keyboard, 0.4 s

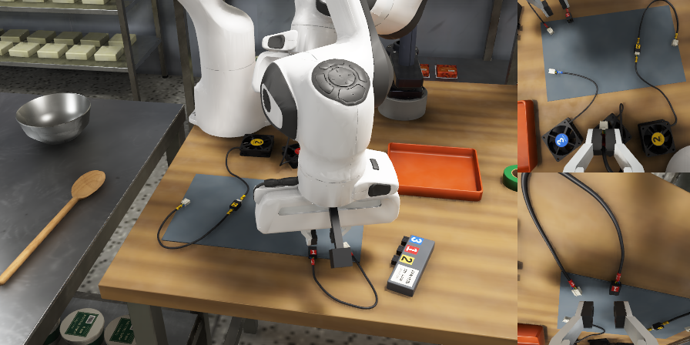R 73 572 672, -3 98 18, -99 -2 -11, 22. L 59 508 913, -16 88 -44, -94 0 35, 4. Camera 614, -2 56 83, 100 4 0

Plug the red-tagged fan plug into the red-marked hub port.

R> d27 r1 w4 i1 q27 j1 z39 L> x4
